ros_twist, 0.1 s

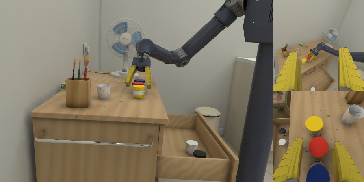R 645 -240 823, 37 49 -79, 80 -60 0, 88. L 463 5 1248, 40 -88 -25, -84 -46 29, 110. Camera 1117 727 1060, -42 -87 -24, -90 42 5

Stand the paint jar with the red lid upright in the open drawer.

right_twist: {linear: {x: 0.007, y: 0.024, z: -0.032}, angular: {x: 0.00, y: 0.00, z: 0.00}}
right_gripper: {position: 0.088}
left_twist: {linear: {x: 0.000, y: 0.000, z: 0.000}, angular: {x: 0.00, y: 0.00, z: 0.00}}
left_gripper: {position: 0.110}
